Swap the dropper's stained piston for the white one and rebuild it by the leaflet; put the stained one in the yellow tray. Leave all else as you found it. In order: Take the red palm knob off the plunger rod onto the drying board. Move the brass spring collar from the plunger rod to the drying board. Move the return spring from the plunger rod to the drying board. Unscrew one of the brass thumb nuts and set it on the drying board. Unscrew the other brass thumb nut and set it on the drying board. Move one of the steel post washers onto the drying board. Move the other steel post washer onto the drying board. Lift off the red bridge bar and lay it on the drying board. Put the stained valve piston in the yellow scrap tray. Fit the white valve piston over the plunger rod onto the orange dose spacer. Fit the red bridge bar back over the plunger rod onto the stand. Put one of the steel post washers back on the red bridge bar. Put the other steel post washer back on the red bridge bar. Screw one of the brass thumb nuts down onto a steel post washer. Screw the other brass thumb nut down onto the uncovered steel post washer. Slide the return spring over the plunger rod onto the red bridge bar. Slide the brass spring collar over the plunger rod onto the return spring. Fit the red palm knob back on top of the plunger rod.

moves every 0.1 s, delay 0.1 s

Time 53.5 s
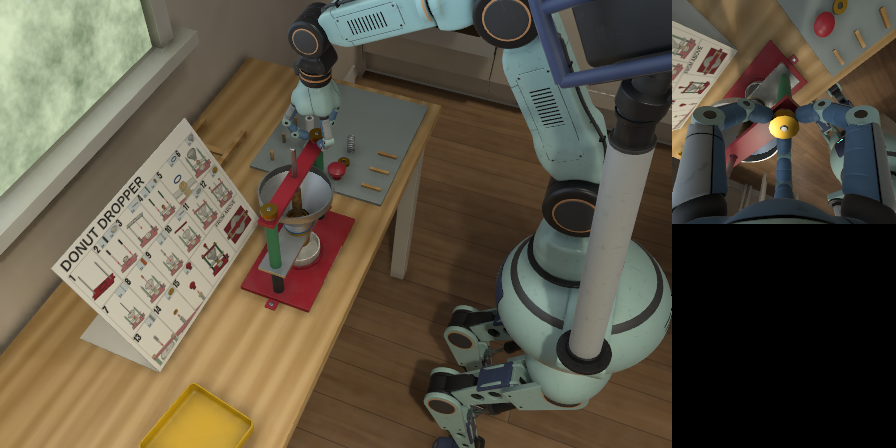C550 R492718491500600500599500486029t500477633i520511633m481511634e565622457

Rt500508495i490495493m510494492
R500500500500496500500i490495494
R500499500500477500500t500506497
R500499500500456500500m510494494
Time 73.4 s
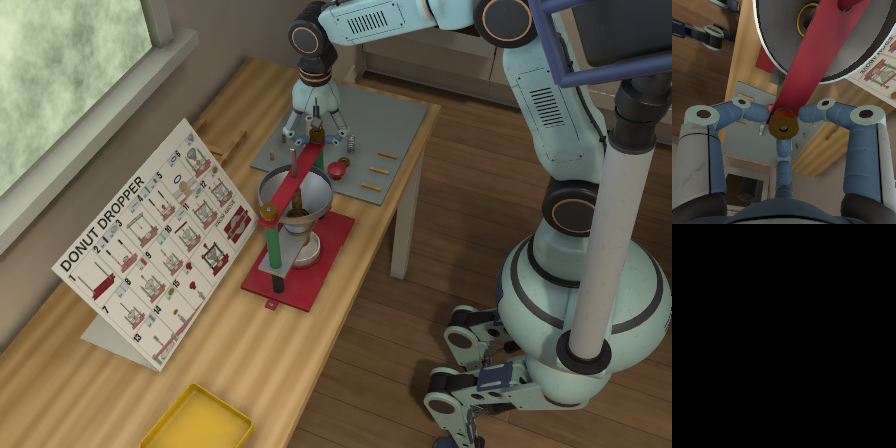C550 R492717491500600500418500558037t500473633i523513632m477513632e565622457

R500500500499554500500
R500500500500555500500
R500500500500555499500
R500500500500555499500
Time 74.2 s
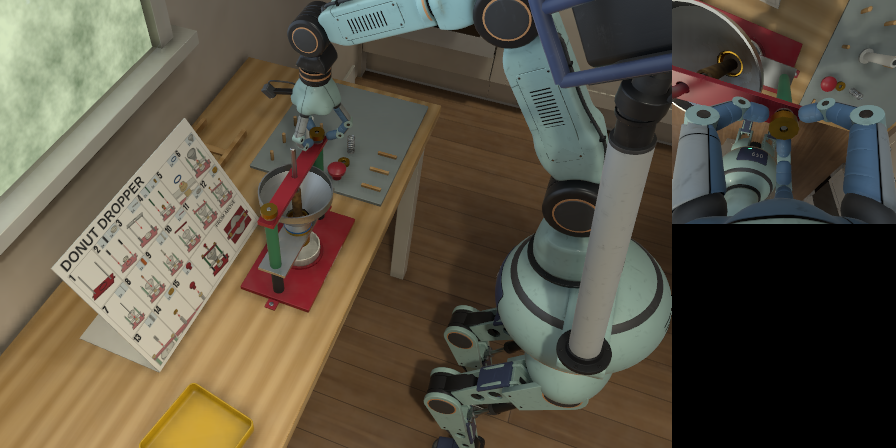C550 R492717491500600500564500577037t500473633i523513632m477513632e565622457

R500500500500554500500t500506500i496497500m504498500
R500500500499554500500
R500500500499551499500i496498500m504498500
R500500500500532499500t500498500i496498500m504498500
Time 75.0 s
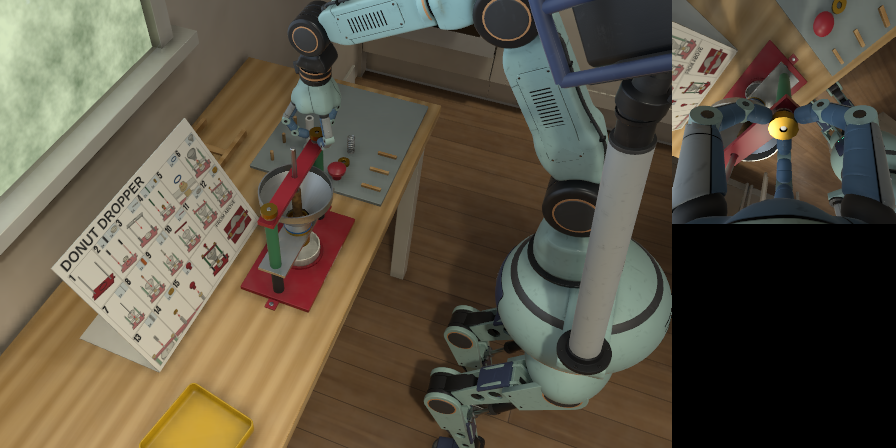C550 R492717491500600500599500487028t500477632i519510632m481511633e565622458

Ri490495494
R500499500
R500498500
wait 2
R500498500501477500500
R500498500501454500500
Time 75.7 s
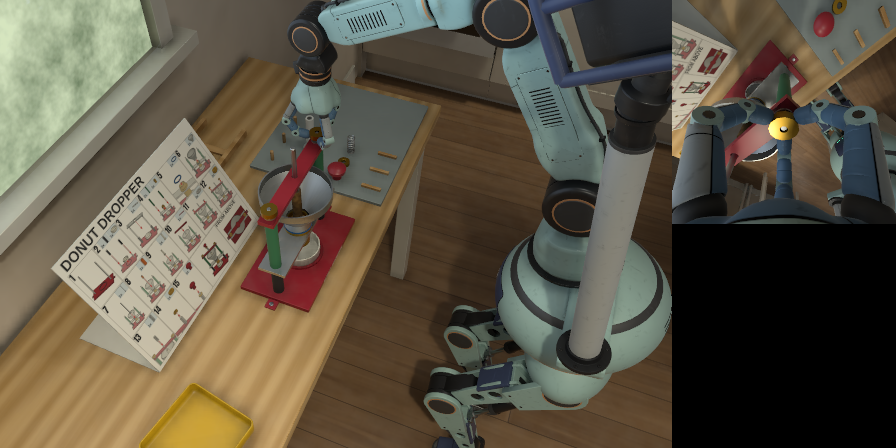C550 R492717491500600500599500487027t500479632i518510632m482511632e565622458

R500498500500446500500
R500498500500446501500
R500498500500445501500
R500498500500446500500
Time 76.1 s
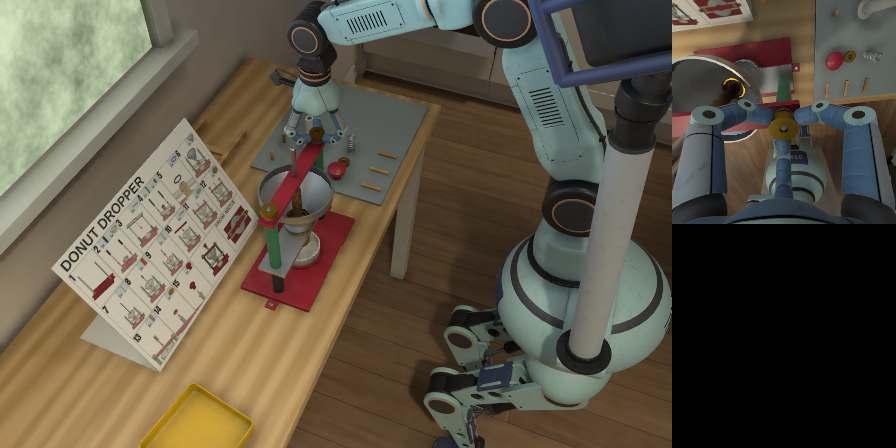C550 R492717491500600500581500559026t500479632i518511632m481510632e565622457

R500499500500446500500m511496494
R500499500500445501500
R500498500500445501500
R500498500501446500500
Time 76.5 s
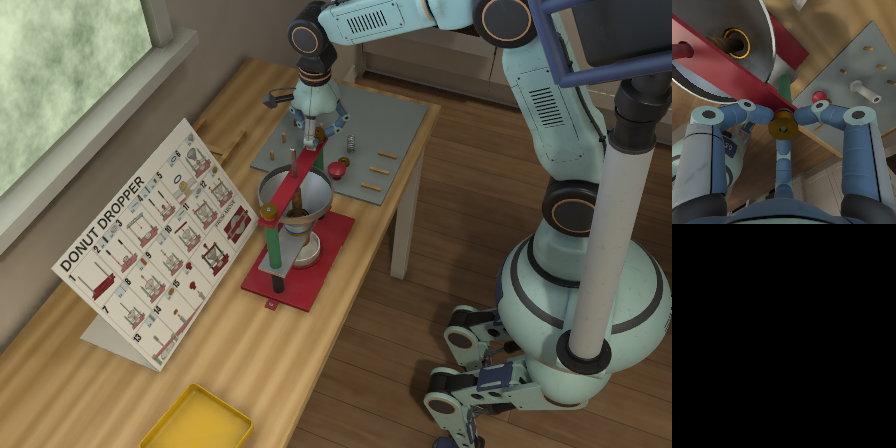C550 R492717491500600500512500599026t500479632i517510632m481510632e565622457

R500499500501446500500
R500498500500445501500
R500498501500446501500
R500499501500445500500
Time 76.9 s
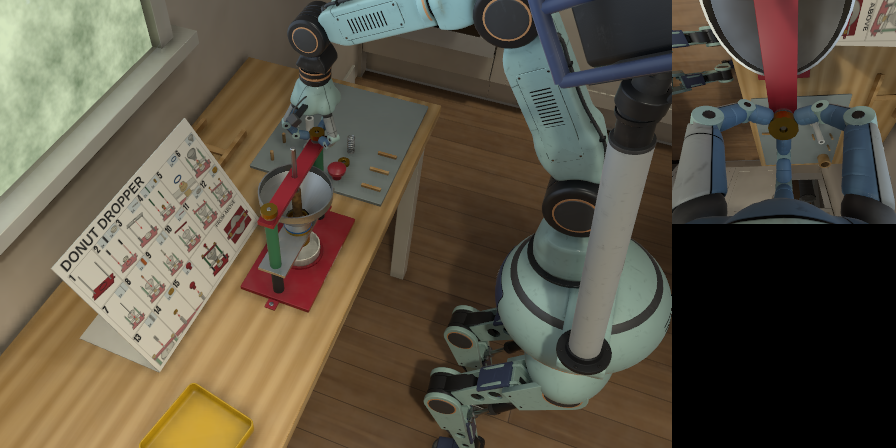C550 R492717491500600500436500577026t500479632i518510632m481511632e565622457

R500498500500446500500
R500498500500446501500
R500499501501446501500
R500499501501446500500i491494494m511497495
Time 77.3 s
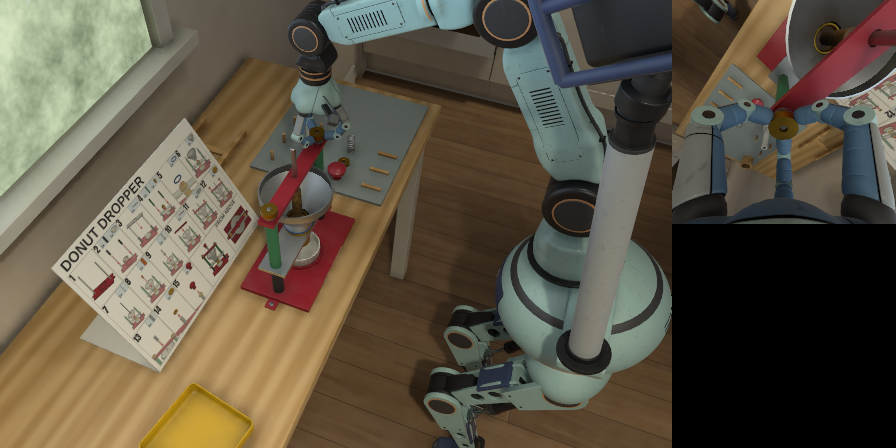C550 R492717491500600499400500504026t500479632i518510632m482510632e565622457

R500498500500446500500
R500499500500445500500
R500499500500446501500
R500499500500446501500
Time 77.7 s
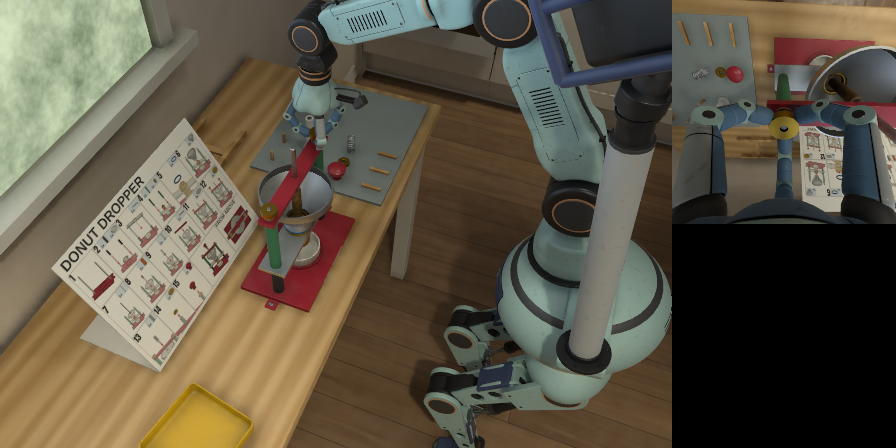C550 R492717491500600500429500429026t500479632i519510632m482511632e565622458

R500499500500445500500
R500499500501446500500
R500499500500446501500
R500499500500445501500
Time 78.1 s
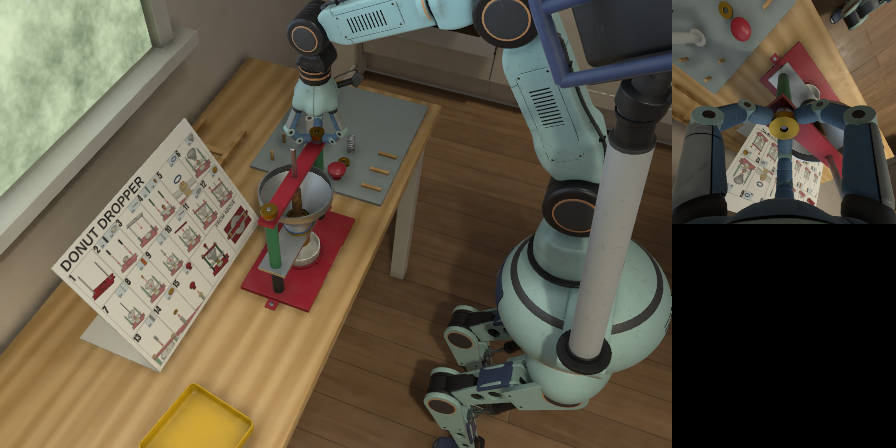C550 R492717491500600499493499400026t500479632i519510632m482512632e565622457

R500499500500445500500
R500499500501450500500
R500498500501468500500
R500497500500488500500
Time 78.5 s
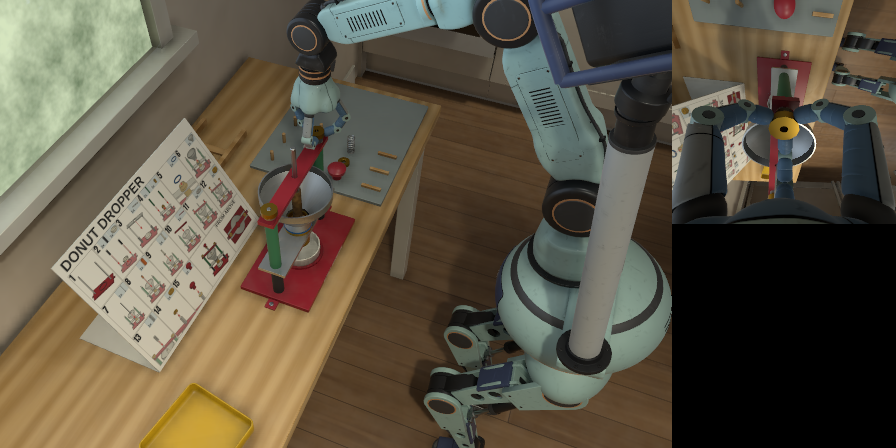C550 R492716491500600500574500433026t500479632i519509632m483512632e565622457

R500497500
Ri489496494m509495494
hold
hold
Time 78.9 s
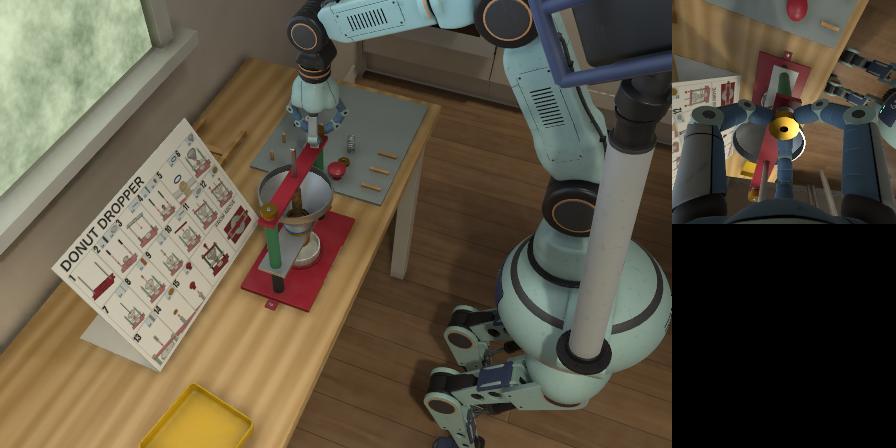C550 R492716491501600500581499441026t500479632i519510632m483512632e565622457

R500491500
R500482501500501500500
R502475504500505500500
R504472510500509500500
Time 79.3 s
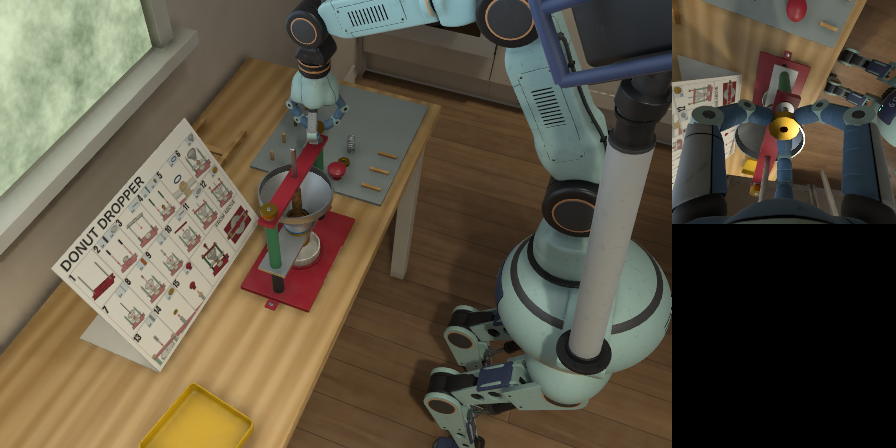C550 R492713491500600500580500441026t500479632i518510632m482511632e566622457

R508479522500511500500
R512487534500513500500
R515496543500514500500
R517502549500515500500
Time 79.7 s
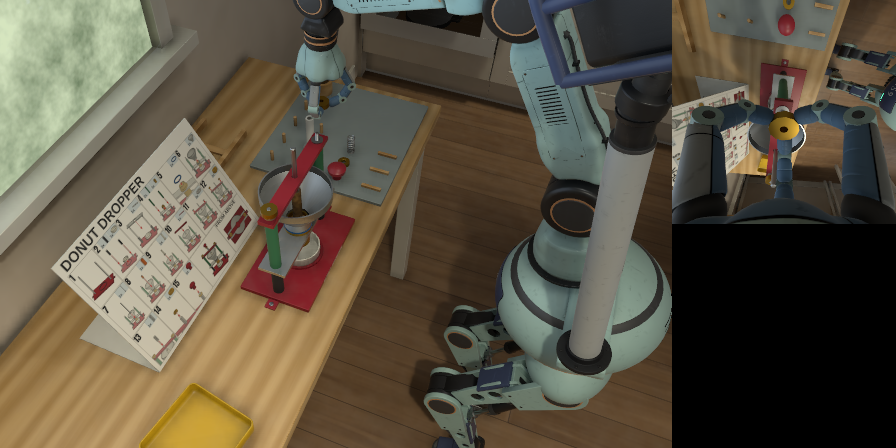C550 R494703498500600500571500430026t500479632i518510632m482511632e569621459

R517507550500515500500
R518510550500516499500
R517514548501518499500
R516519546501518500500
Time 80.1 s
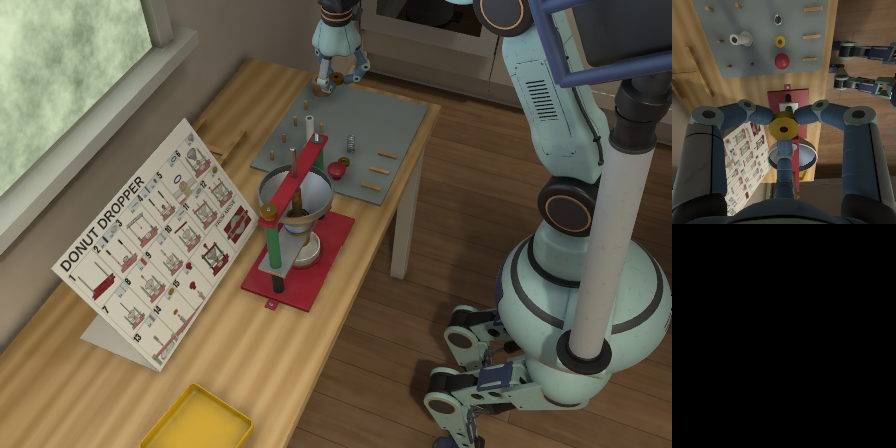C550 R503705521500600499551499414026t500479632i518510632m482511632e567624467

R515524542501518500500
R514527538501518500500
R513532535500519500500
R511536530500518500500
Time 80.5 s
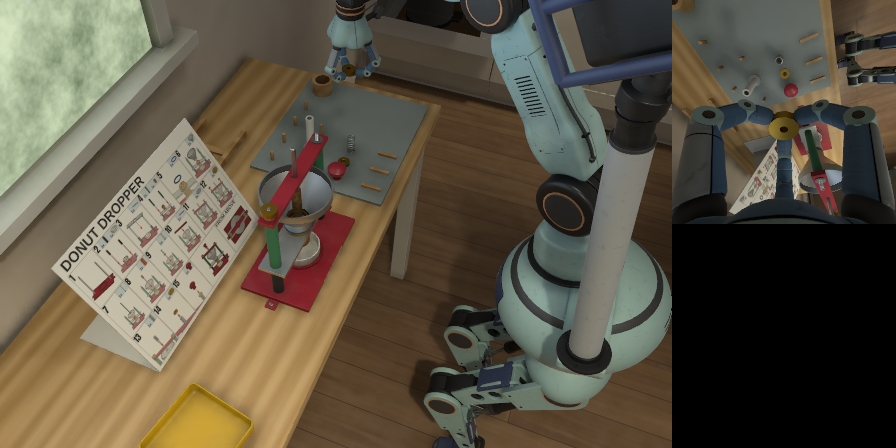C550 R510715540500600499525499403026t500479632i518510632m482511632e565630478

R509541526501518500500
R508544522501518500500
R507548518501518500500
R505550513501517500500
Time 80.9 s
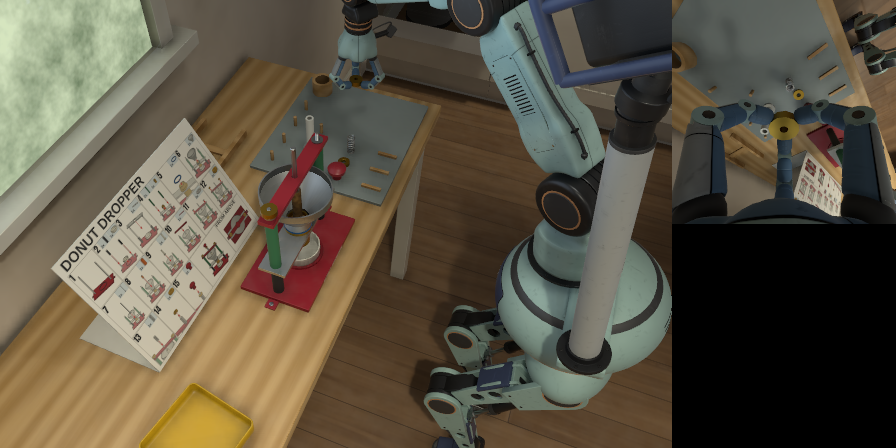C550 R514733552500600499497499400026t500479632i518510632m482511632e562638488

R503551509500516500500
R502552506500516500500
R501552503501514500500
R501551501501511500500
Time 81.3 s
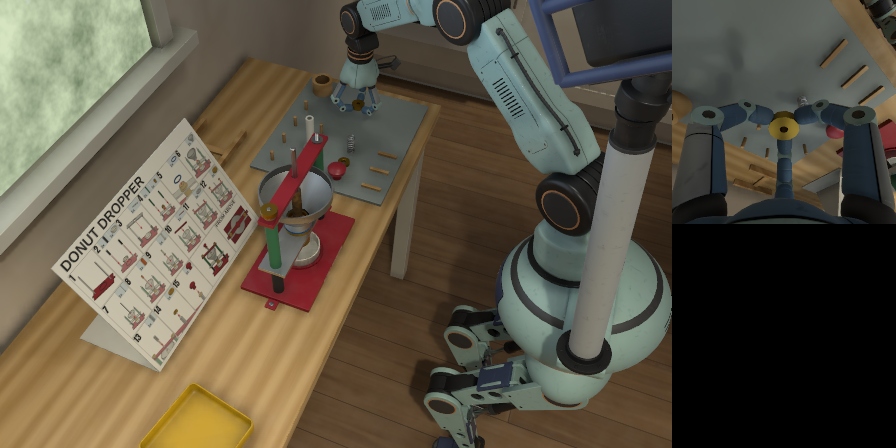C550 R516756556500600499472499404026t500479632i518510632m482511632e558648496

R500544500500507500500
R500536500
R500523500
R500515500
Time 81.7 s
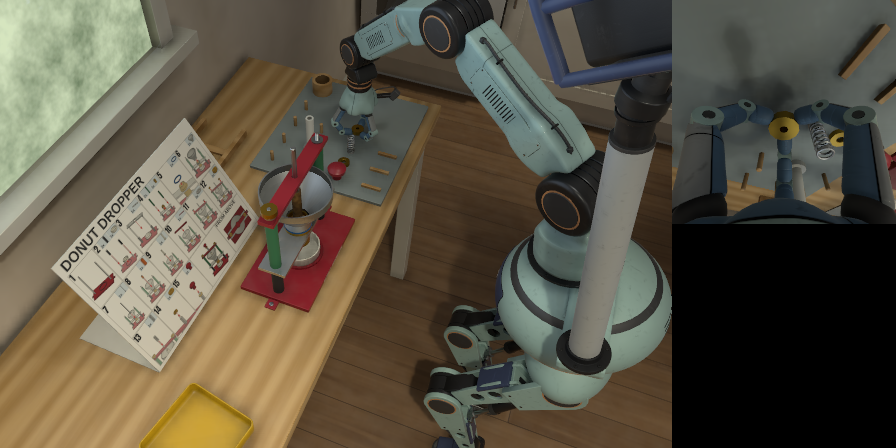C550 R516775557500600499461499408026t500479632i518510632m482511632e554659501

R500507500
hold
hold
R500500500t500503498i495497497m505498497
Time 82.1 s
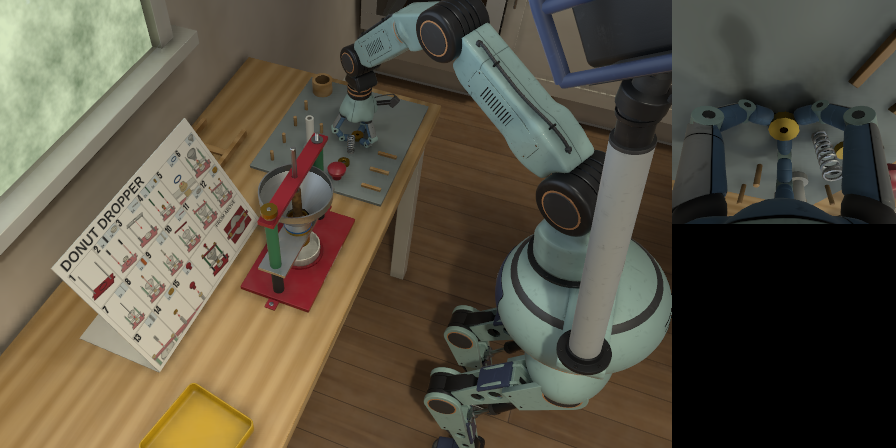C550 R516779557500600499462500408026t500479631i518510632m482511632e553661502

R500499500t500500501i499500500m501500500
R500498500t500498500i502501500m498501500
R500497499t500496500i503502500m497502500
R500497500t500496499i503502499
R500498500i502501500m498501500
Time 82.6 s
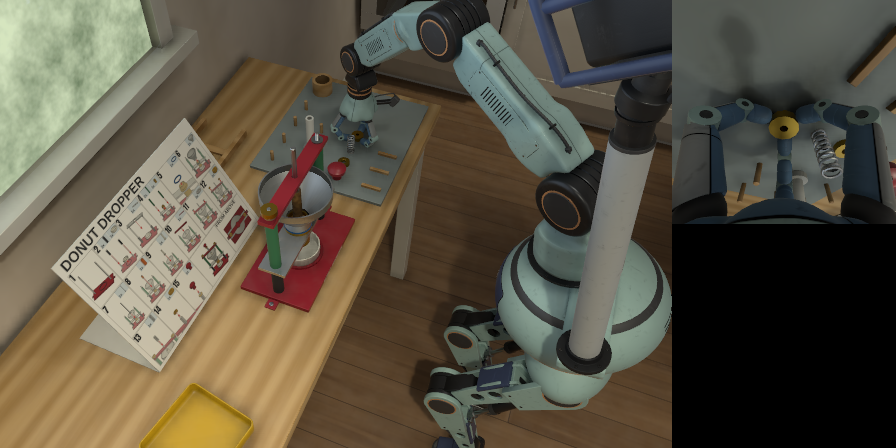C550 R516778557500600499462499408032t500476632i520512632m479513632e553661502

Rt500499500i502501500m498501500
Rt500499501
R500498500m499500500
R500490500t500499501i501501500
R500480500t500497500i503502500m497501500
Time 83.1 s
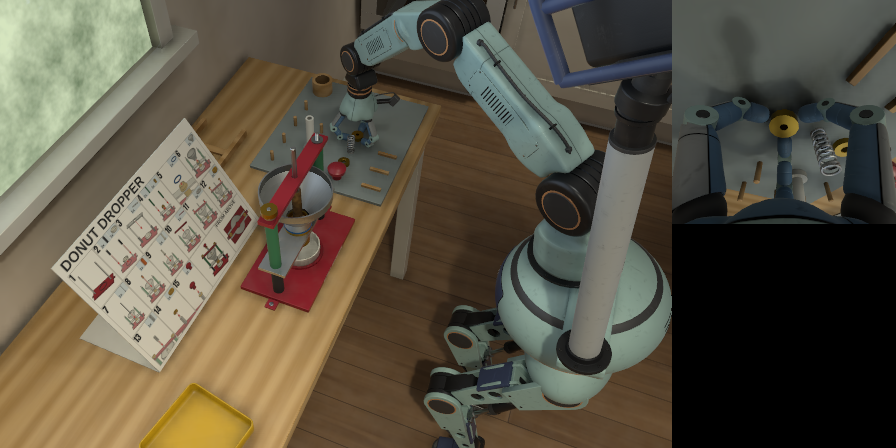C550 R516778557500600499462499408037t500473632i523513632m477514632e554660501

R500465500500503500500t500497500
R500453500500506500500
R500447500500511500500
R500446500500515500500
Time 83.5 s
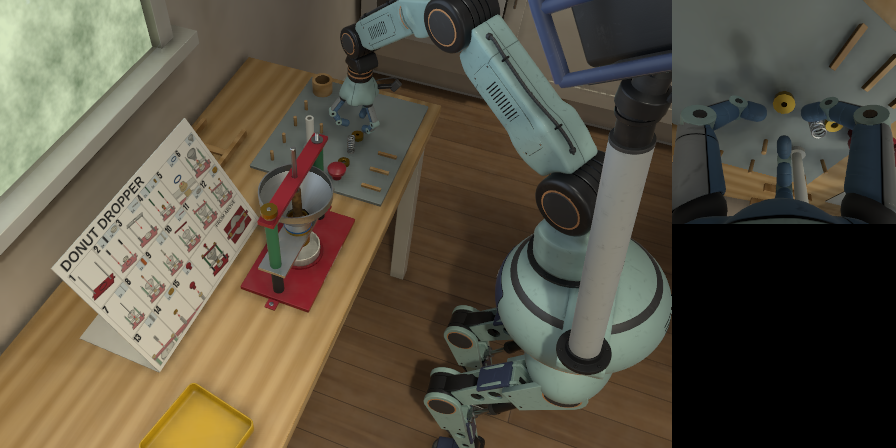C550 R516763557500600500458500409043t500471632i525515632m475515632e557652498

R499446498500517500500
R498446495499518500500
R497447492499519499500
R496450489499519499500
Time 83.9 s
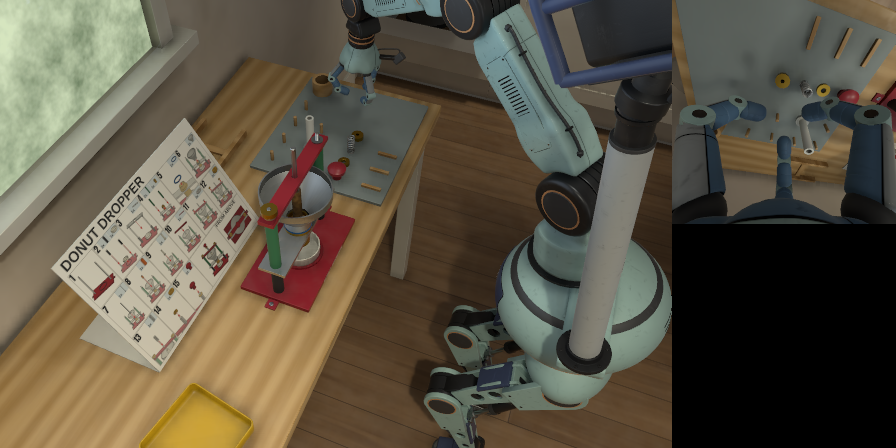C550 R516742556499600500439500421043t500470632i525515632m474515632e561641491

R494453485499519500500
R493456482500519500500
R491460478500519500500
R490463474499519500500
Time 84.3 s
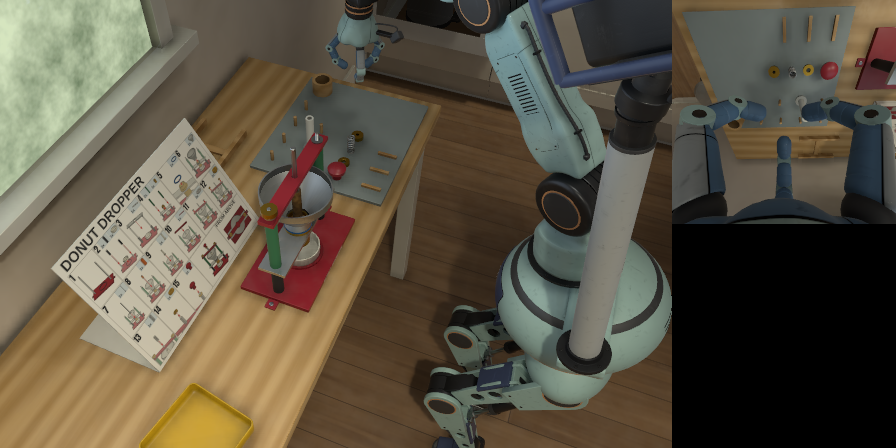C550 R513718550500600500417500445043t500470632i525515632m474515632e565633483

R489468472499519500500
R487471468499519500500
R487476465499519499500
R486478461499519499500
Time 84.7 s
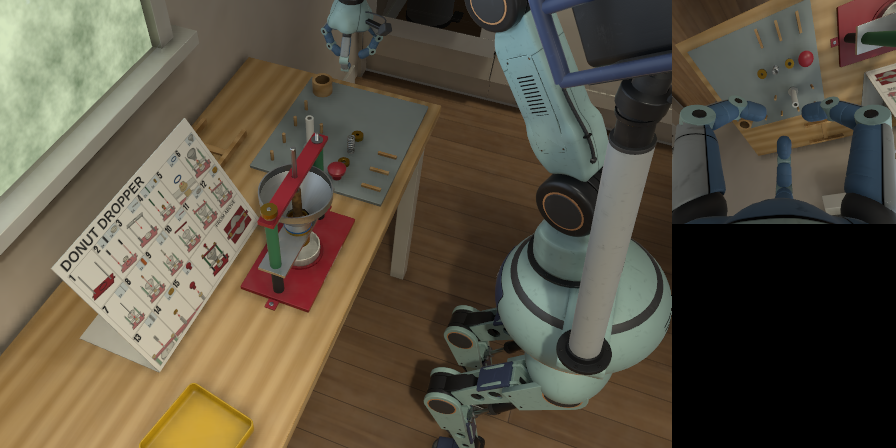C550 R508704537499600500404500471043t500470632i525515632m474515632e567627474

R484482458499519500500
R483486455499519500500
R482490452499519500500
R481493450499519500500
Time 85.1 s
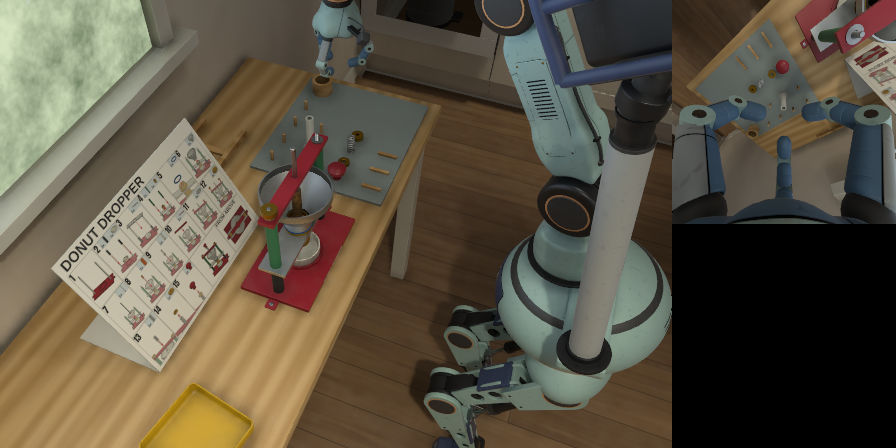C550 R501695519500600500400500500043t500470632i525515632m474515632e568623465

R480496449499518500500
R480498447499517500500
R480499448500517500500
R481500449500517500500
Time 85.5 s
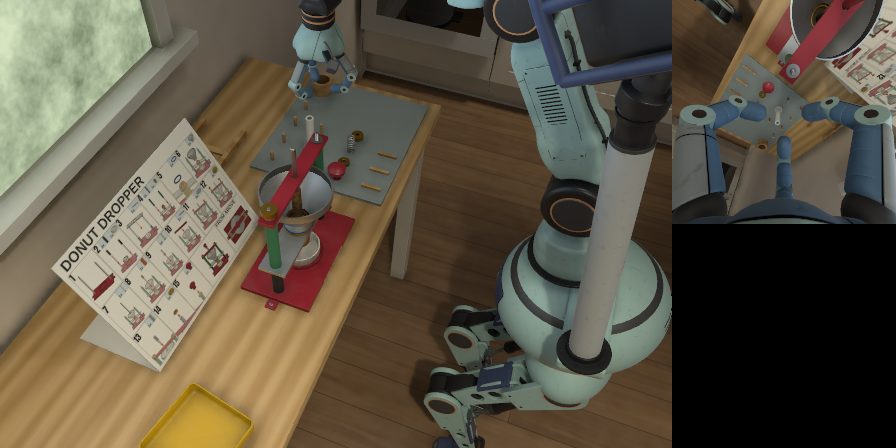C550 R492693496500600500404500527043t500470632i525515632m474515632e569620457

R480501448499517500500
R480500448499517501500
R480500447499517501500
R480500447499517500500
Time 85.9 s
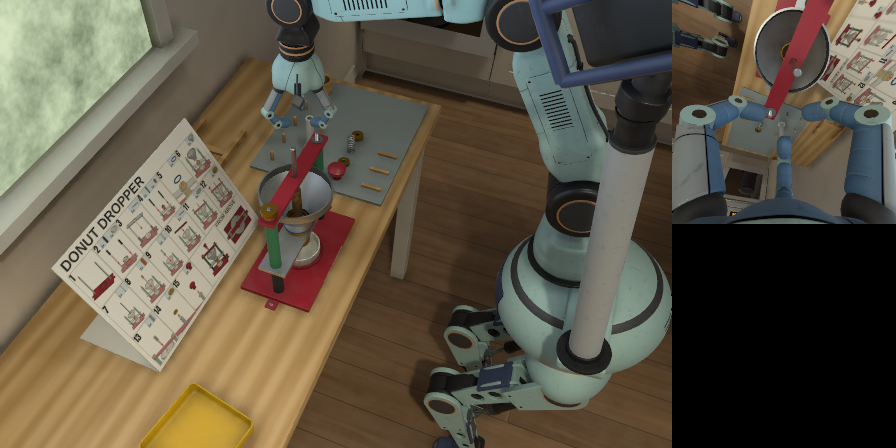C550 R484693474500600501414499551043t500470632i525515632m474515632e567620451

R481500449499517500500
R481501449499517500500
R484505456499516500500
R487513466499515500500
